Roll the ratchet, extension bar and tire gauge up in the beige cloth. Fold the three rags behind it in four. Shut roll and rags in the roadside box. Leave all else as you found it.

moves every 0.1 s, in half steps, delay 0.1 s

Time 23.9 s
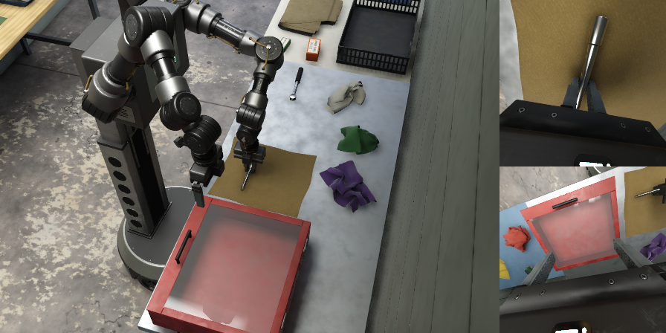C550 R467785468500600500536500593110e434691523 L493885565500600500595500470023e511785614

hold
hold
L500484502
L500466504500500500504
L503450510e513460513
L508444523500500500506e518454524
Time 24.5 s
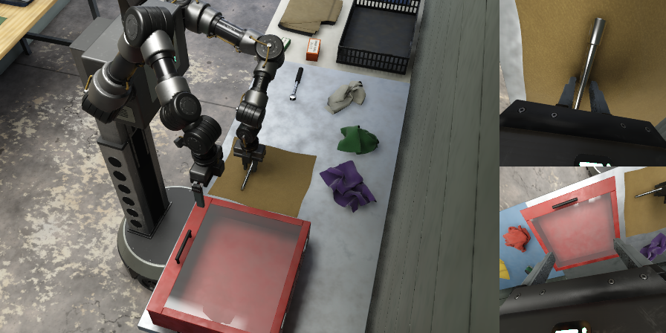C550 R467785468500600500536500593110e434691523 L493882566500600500595500469026e512783615

L523456554e529462553
L536476588500498500500e539476584
L543490604e539482600
L543492604500498500500
L543492604
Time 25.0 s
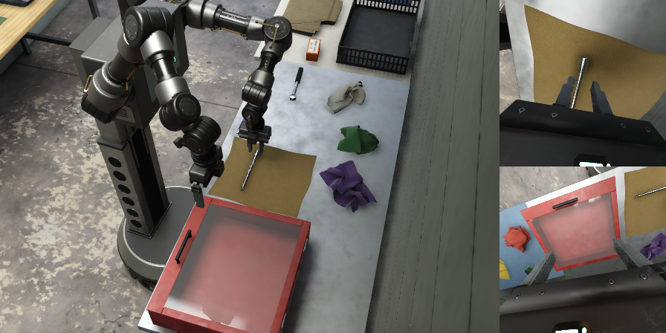C550 R467785468500600500536500593110e434691523 L499873582500600499595499470032e520775631

L543492604502498502503
L543494602
L543494602500498500500e507482605
L543496604
L543496604
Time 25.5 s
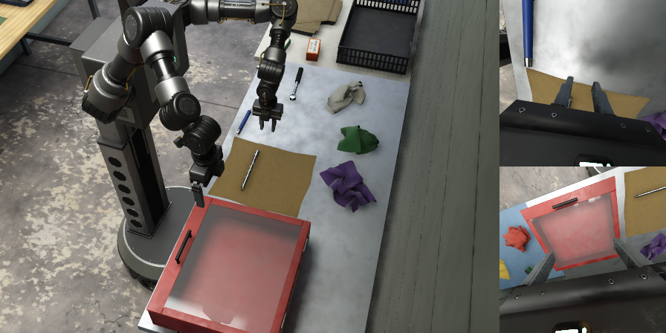C550 R467785468500600500536500593110e434691523 L511871609500600500596500472035e525771660

L541496602
L539494600502498500500
L542494598e478486594
L543496600500498500503e472484592
L543496602
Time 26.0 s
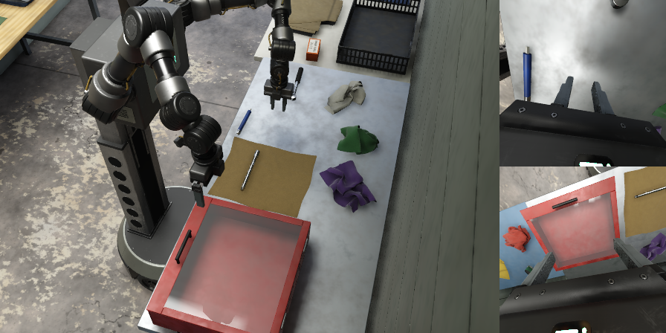C550 R467785468500600500536500593110e434691523 L522869636500600500596500473035e521768688

L541498604500500500504
L543496602502498500500
L543496602
L540498596500498498500e460510563
L536502592
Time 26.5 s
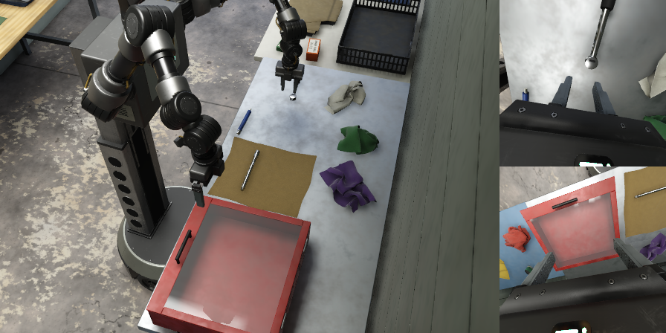C550 R467785468500600500536500593110e434690523 L534869663499600500597501474039e512767709

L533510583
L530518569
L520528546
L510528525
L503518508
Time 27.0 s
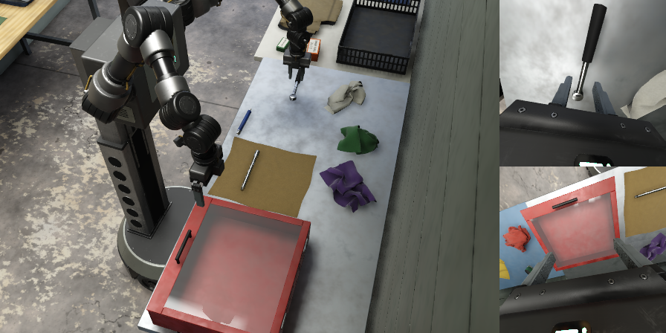C550 R467785469500600500536500593110e434691523 L542872682500600499597500474039e506770719

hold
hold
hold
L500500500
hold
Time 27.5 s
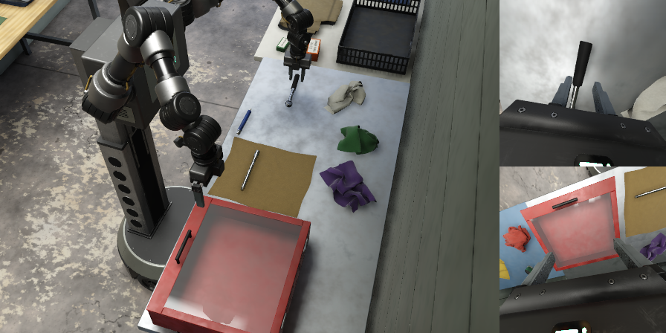C550 R467785468500600500536500593110e434691523 L543875684500600500597500474039e506771719

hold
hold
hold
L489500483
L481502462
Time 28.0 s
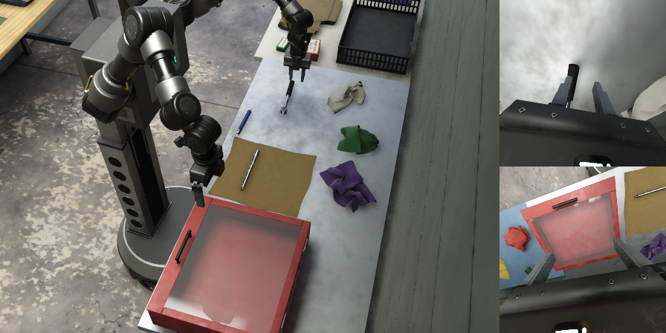C550 R467785468500600500536500593110e434691523 L543875684500600500597500474039e506771719

L471504441
L464508429
L464514425e525506462
L468520431500498500500
L478526456
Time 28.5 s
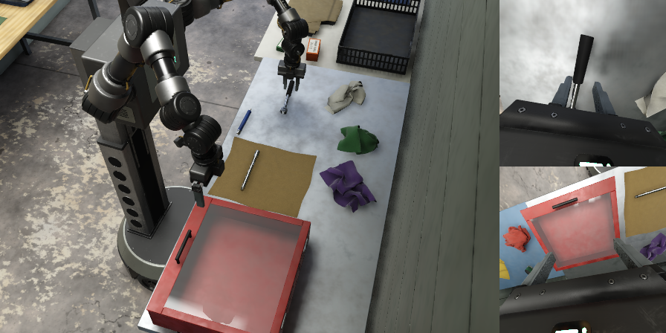C550 R467785468500600500536500593110e434691523 L535876669501600500597499474039e510773712

L490530479
L497528492
L498526498
L498520498
L498514498
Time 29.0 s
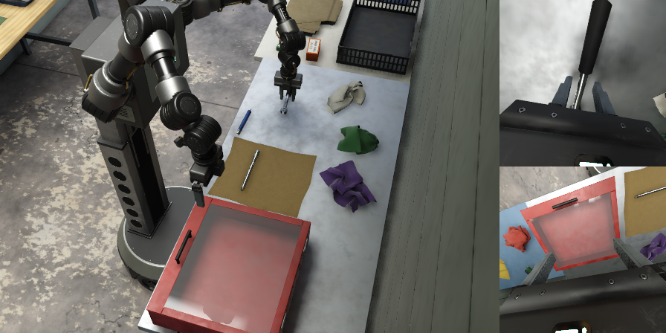C550 R467785468500600500536500593110e434690523 L532884662500600500597500475039e513777707

hold
L500502500
hold
hold
L500500500500500500495
hold
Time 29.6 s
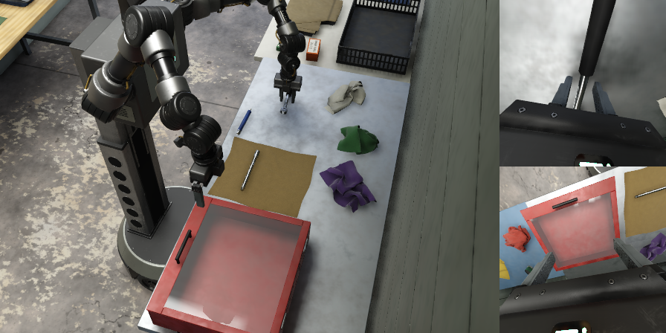C550 R467785468500600500536500593110e434690523 L532886662500600500597500475039e513778706

hold
hold
L500500500500500500489
hold
L500500500500500500490
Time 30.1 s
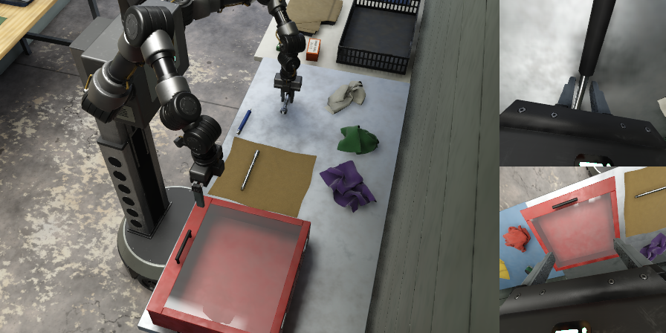C550 R467785468500600500536500593110e434690523 L532886662500600500597500475023e513778706

hold
L500500500500500500493
hold
L500500500500500500493
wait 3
L500484500
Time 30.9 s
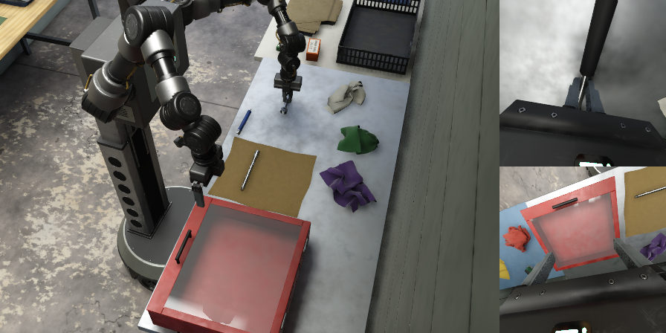C550 R467785468500600500536500593110e434690523 L532886662500600500597500475013e513778706

L498466498
L495448492
L490440479
L479448460e512472483
L471466441500502500500e521482462
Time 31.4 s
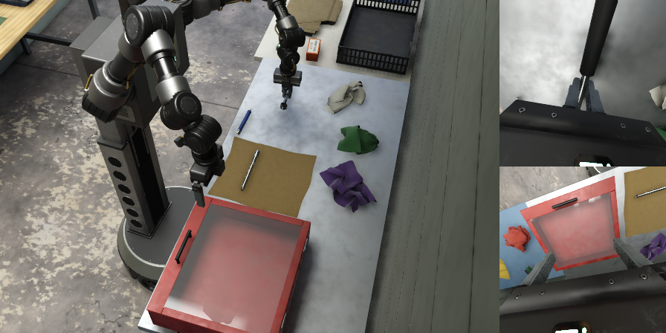C550 R467785468500600500536500593110e434690523 L531876660500600500597500475013e513774708

L463484422e529494442
L458494408500502500500e535500423
L454498406
L454498406500504500500
L454498408
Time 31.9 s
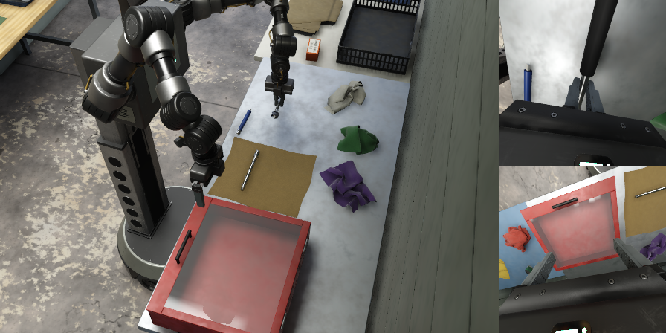C550 R467785468500600500536500593110e434691523 L521872640501600500597499474013e520772692

L452498405
L452498403
L452498401500502502500e512506391
L454498404e505504392
L454498406500502500500e499502394
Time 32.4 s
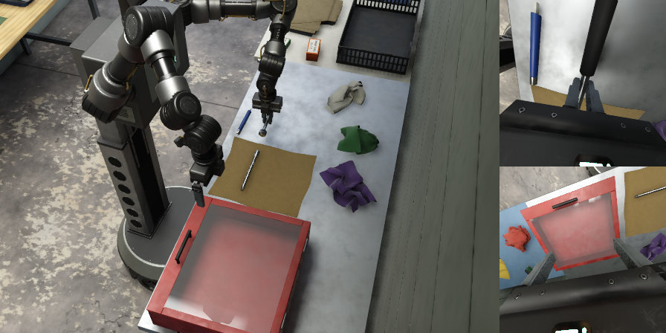C550 R467785468500600500536500593110e434691523 L509872615500600500596500472013e525775666

L454498408
L456498408500502500500
L456498408
L454498406500502500500
L454498406
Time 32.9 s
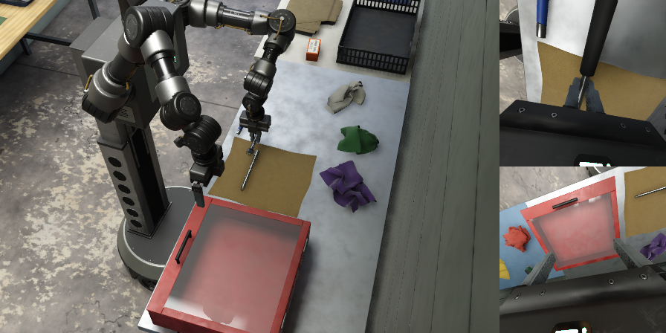C550 R467785468500600500536500593110e434691523 L497872590500600500596500471013e522777638

L456498406500502498500e464500404
L463502420e463502416
L472510435498502500500e469510439
L482524454e477520462
L491534471
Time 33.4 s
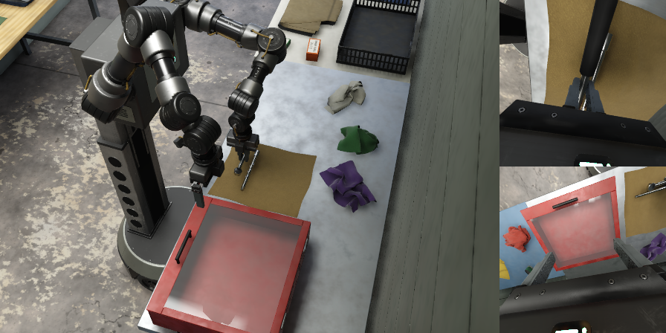C550 R467785468500600500536500593110e434690523 L486873568500600500595500470013e513779616

L495530486
L499522494
L500512500
hold
hold
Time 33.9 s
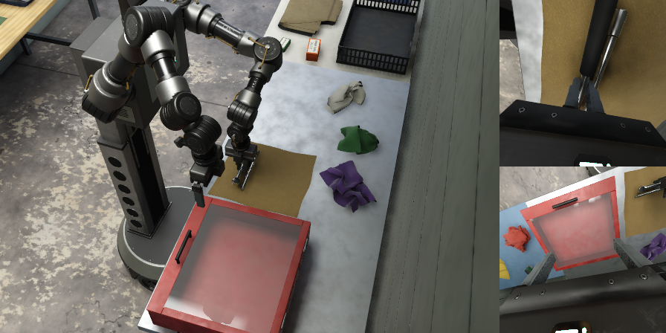C550 R467785468500600500536500593110e434691523 L485880563500600499595500469013e510784612

hold
L500502500
L500506500
L498510500
L498512500
L498514500
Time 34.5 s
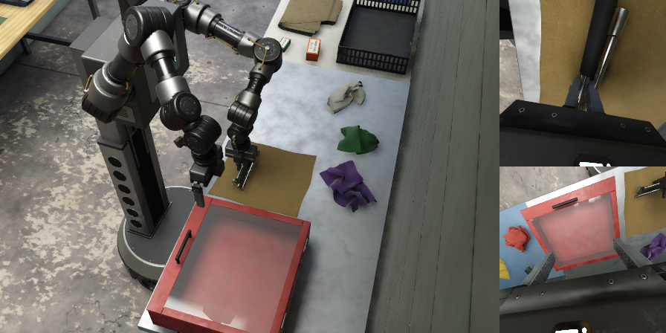C550 R467785468500600500536500593110e434691523 L485882563500600499595500469013e510785612

L498512502
L500510502
L500506500
L500502500
hold
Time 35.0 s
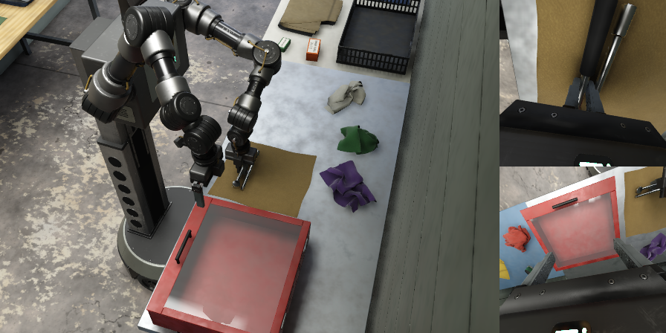C550 R467785468500600500536500593110e434691523 L485885563500600499595500470013e509788612

hold
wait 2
L500498502502500500507
hold
L500500500500500500510
hold
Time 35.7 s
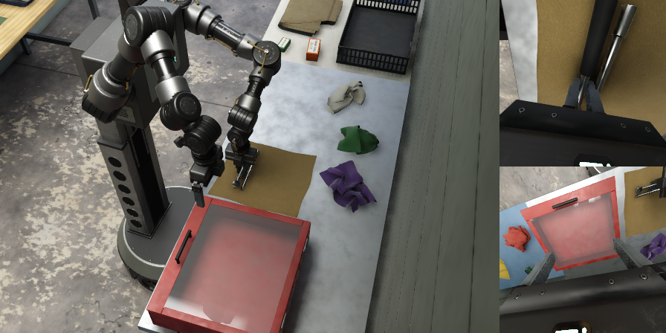C550 R467785468500600500536500593110e434691523 L485885564500600500595500469020e509788612

hold
hold
hold
hold
hold
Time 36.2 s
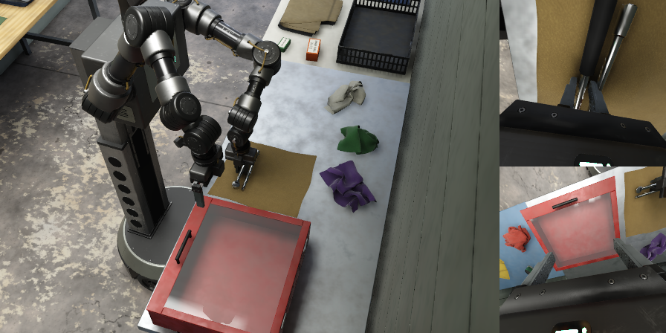C550 R467785468500600500536500593110e434691523 L485885564500600500595500470023e509788612

L500498500500500498495
hold
L500500500500500500500
hold
hold
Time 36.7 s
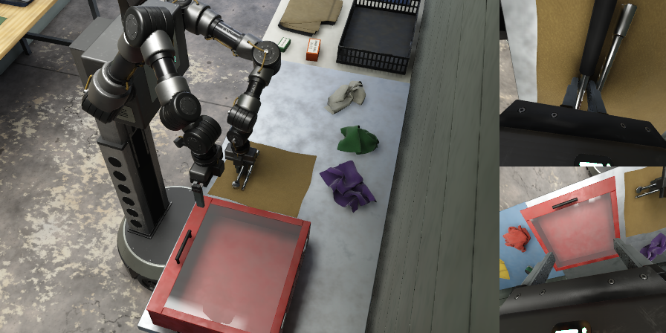C550 R467785468500600500536500593110e434691523 L485885564500600500595500470018e509788611

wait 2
L500490500
L500478500
L500468500
L499462506500500500506
L499462532500502500500
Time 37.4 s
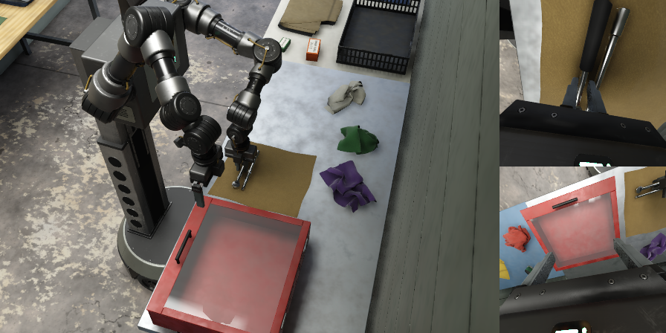C550 R467785468500600500536500593110e434691523 L485880563500600500595500470018e510785612

L501468558500502500510e528470543
L501476582
L502484597500502500503
L501488600
L501490600502502502504
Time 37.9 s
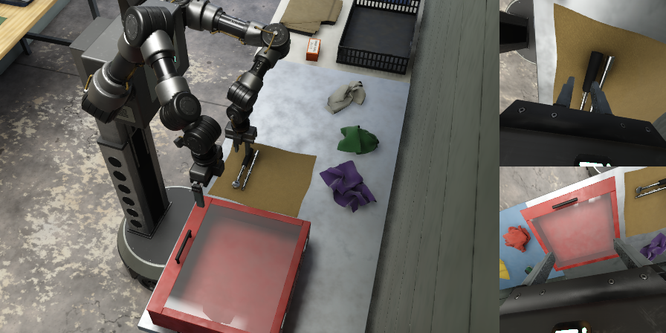C550 R467785468500600500536500593110e434690523 L485873582501600499595499468031e517780624

L501490600502502502500
L501492602502502500505
L501492602e517492584
L501494598500502500500e513490585
L500500588
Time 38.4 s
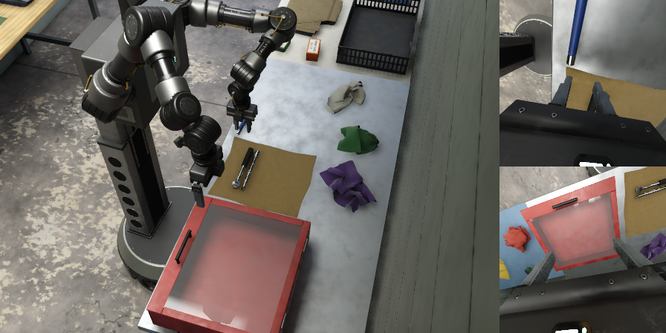C550 R467785468500600500536500593110e434690523 L486871609500600500594499467040e524778647

L499508578
L500516568
L499522556
L501524538
L500524522
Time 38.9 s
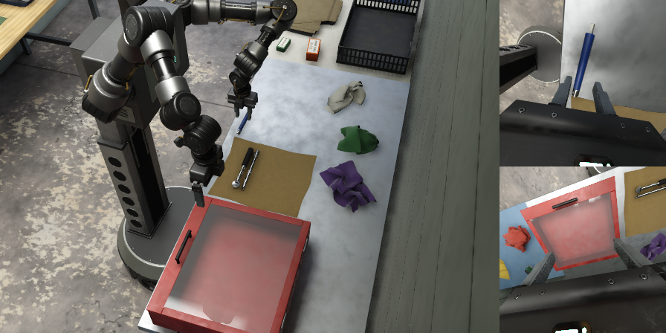C550 R467785468500600500536500593110e434691523 L486874627500600499594500466040e524781667

L499516508
hold
hold
hold
L499506494
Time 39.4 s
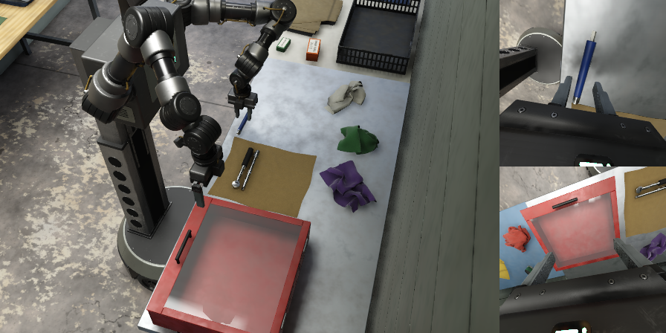C550 R467785468500600500536500593110e434691523 L486877629500600500594500466040e524784670

L495516488500502500496
L493524485
L493528487
L495524492
L498518498
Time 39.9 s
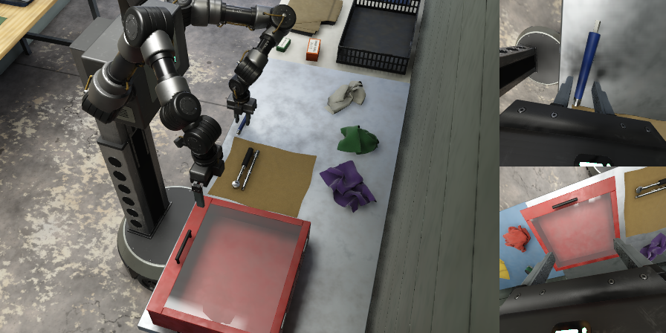C550 R467785468500600500536500593110e434691523 L485882626500600500594500465036e523788667

L500512500
L500508502
hold
hold
hold
L500500500500500500495
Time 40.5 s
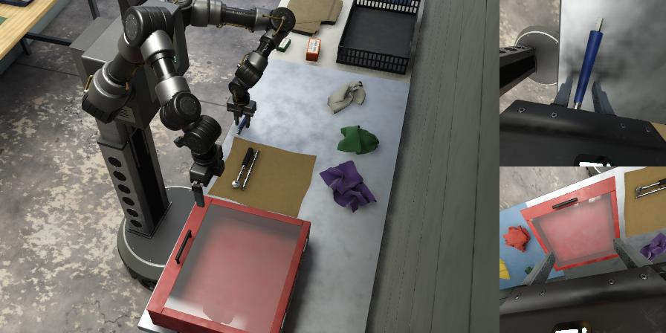C550 R467785468500600500536500593110e434691523 L484885626500600500594500465036e522791667

hold
L500500500500500500497
hold
L500500500500500500495
hold
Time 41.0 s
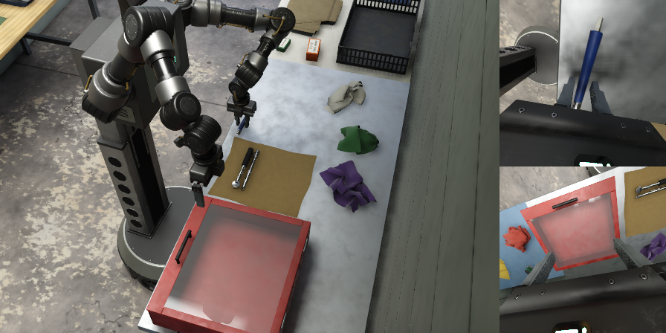C550 R467785468500600500536500593110e434691523 L484885626500600500594500465024e522791667

L500500500500500500495
hold
L500498500500500500497
hold
L500500500500500500495
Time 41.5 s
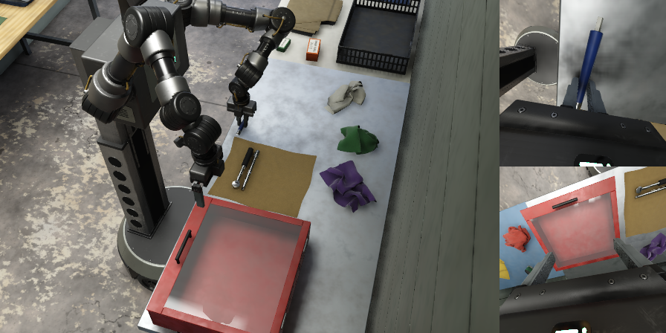C550 R467785468500600500536500593110e434691523 L485885626500600500594500465018e522791667

hold
L500500500500500500495
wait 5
L498484500
L500466498
L503450490e510452481
L504444478e509444467
